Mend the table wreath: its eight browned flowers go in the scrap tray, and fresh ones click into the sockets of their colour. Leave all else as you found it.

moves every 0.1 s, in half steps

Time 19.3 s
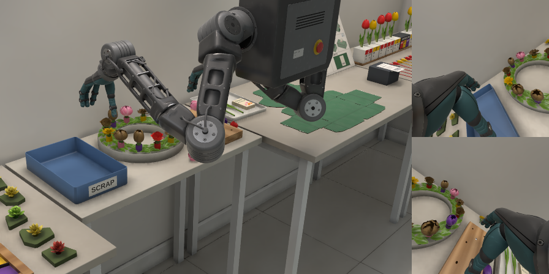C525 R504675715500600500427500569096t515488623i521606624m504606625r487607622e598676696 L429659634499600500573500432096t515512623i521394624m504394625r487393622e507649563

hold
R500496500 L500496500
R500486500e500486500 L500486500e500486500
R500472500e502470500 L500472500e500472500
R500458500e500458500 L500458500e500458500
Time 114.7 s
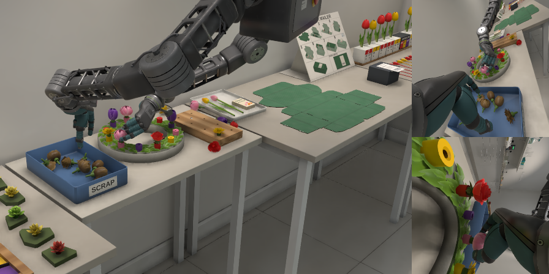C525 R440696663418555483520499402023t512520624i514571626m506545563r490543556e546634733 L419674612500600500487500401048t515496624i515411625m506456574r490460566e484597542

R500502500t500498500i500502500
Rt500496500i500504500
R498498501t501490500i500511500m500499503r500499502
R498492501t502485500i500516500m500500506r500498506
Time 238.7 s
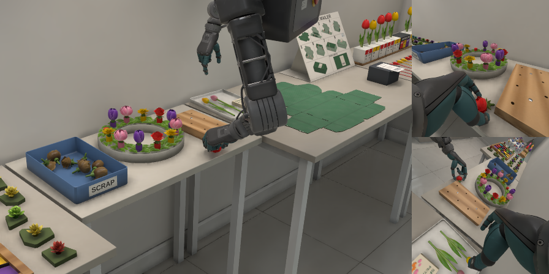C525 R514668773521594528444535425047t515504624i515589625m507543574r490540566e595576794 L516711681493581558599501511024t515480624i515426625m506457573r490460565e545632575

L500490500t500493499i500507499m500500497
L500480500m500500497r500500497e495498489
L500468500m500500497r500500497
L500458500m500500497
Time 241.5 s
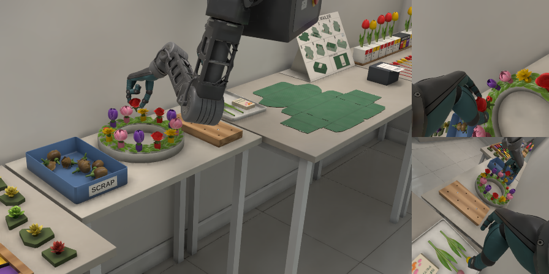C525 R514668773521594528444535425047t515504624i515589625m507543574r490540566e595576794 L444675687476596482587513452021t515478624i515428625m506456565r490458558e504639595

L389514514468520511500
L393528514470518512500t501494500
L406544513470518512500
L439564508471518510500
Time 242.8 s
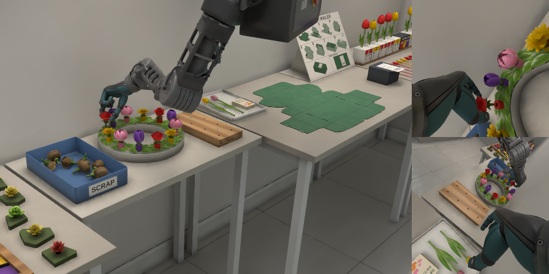C525 R514668773521594528444535425047t515504624i515589625m507543574r490540566e595576794 L421689689461583460576504435022t515479625i515427625m506456565r490458558e489635608

L504506505
L504512503498500501500
L500518500e495498504
L500518500
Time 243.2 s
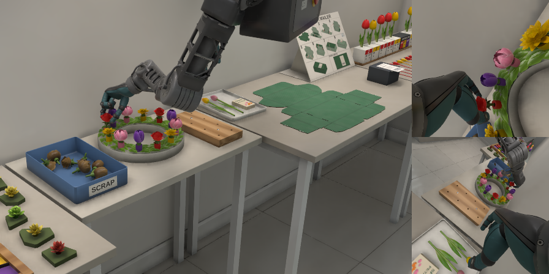C525 R514668773521594528444535425047t515504624i515589625m507543574r490540566e595576794 L422692690460582458576503435022t515479625i515427625m506456565r490458558e489635610

L500518500
L501516502
hold
hold
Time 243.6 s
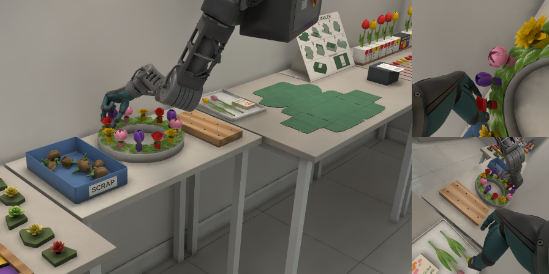C525 R514668773521594528444535425047t515504624i515589625m507543574r490540566e595576794 L422695690460582458576503435022t515479625i515427625m506456565r490458558e489635610

L499500498
hold
hold
Lt500497499i500503500
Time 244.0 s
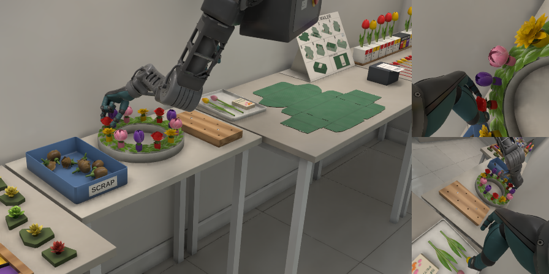C525 R514668773521594528444535425047t515504624i515589625m507543574r490540566e595576794 L422695690460582458576503435022t515479625i515427625m506456565r490458558e489635610

L499498503t499500500i500501500
Lt500502500i500498500
Lt500504500i500496500
Lt500508500i500493500m500500502r500501502
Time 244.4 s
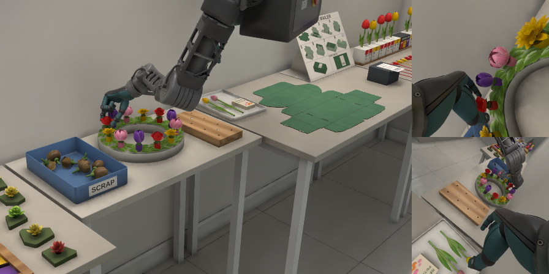C525 R514668773521594528444535425047t515504624i515589625m507543574r490540566e595576794 L422694690460582458576503435026t515481625i515425625m506456565r490458558e489635611

L499500498502498499500t500506500i500495500m500501505r500501505
L497500495507490492500t500503500i500498500m500500506r500501505
L493502490514482487500m500500506r500501505
L491502487518476482500
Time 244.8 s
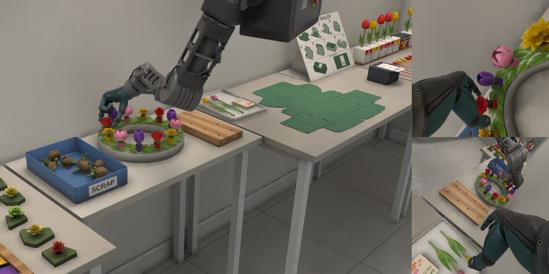C525 R514668773521594528444535425047t515504624i515589625m507543574r490540566e595576794 L421695689467585460580502440033t515486625i515420625m506456571r490459564e489635611

L491504487518476482500m500500503r500500502
L496512491
L498520496505494496500r500500501
L504522498
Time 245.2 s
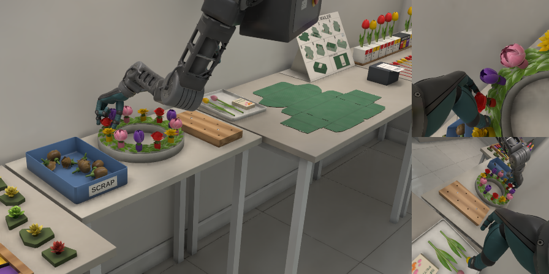C525 R514668773521594528444535425047t515504624i515589625m507543574r490540566e595576794 L420697687478591464586501449033t515486625i515420625m506456573r490460566e490635611

L507520496
hold
hold
hold
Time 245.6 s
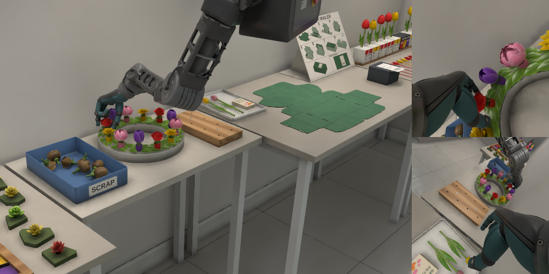C525 R514668773521594528444535425047t515504624i515589625m507543574r490540566e595576794 L420698687478591465586501449033t515486625i515420625m506456571r490460566e490635611

L508500498t500506500i500494500m499500504
L504482500t500514500i500486500
L503456501i500487500m500501504
L498434496m500501501
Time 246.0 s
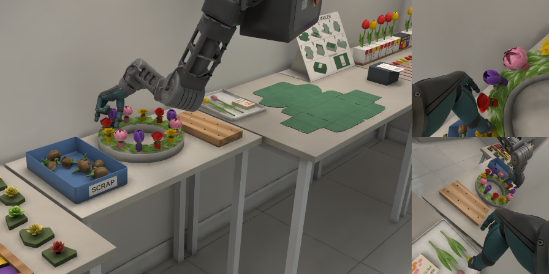C525 R515668773521594528444535425047t515504624i515589625m507543574r490540566e595576794 L421692688478591464586500449052t515499625i515407625m506457576r490460566e490635610

L497432470m500500499e491498460
L500446440
L502460412
L503468401
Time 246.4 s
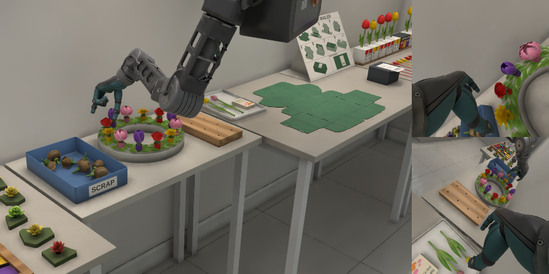C525 R514668773521594528444535425047t515504624i515589625m507543574r490540566e595576794 L421681675478591464586501449054t515501625i515406625m506456575r490460566e490635599

L503472396
L502470394
L503470396
L503470396e508466403
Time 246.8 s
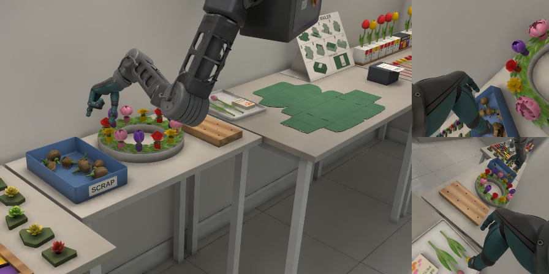C525 R514668773521594528444535425047t515504624i515589625m507543574r490540566e595576794 L422675654478591464586501449054t515501625i515406625m506456575r490460566e493632579

L503472396
L499472398
L502474412
L502476432
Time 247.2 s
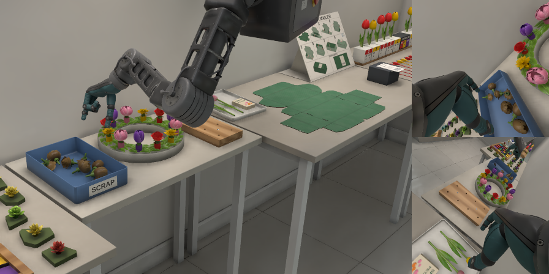C525 R514668773521594528444534425047t515504624i515589625m507543574r490540566e595576794 L422670635478591464586501449054t515501625i515406625m506456575r490460566e495623560

L501484462
hold
hold
hold
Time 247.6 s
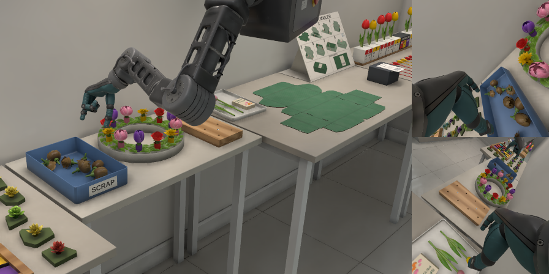C525 R514668773521594528444535425047t515504624i515589625m507543574r490540566e595576794 L422668632478591464586501449054t515501625i515406625m506456575r490460566e496620555

hold
hold
hold
hold
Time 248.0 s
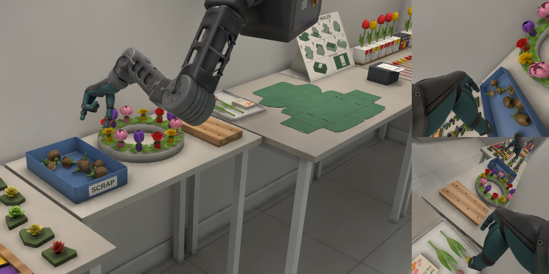C525 R514668773521594528444535425047t515504624i515589625m507543574r490540566e595576794 L422668632478591464586501449054t515501625i515406625m506456575r490460566e496620556

hold
hold
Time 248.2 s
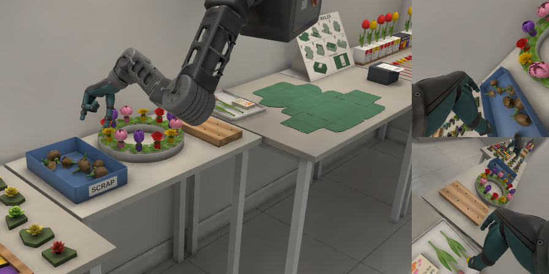C525 R514668773521594528444535425047t515504624i515589625m507543574r490540566e595576794 L422668632478591464586500449054t515501625i515406625m506456575r490460566e496620556

hold
hold
hold
hold
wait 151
done
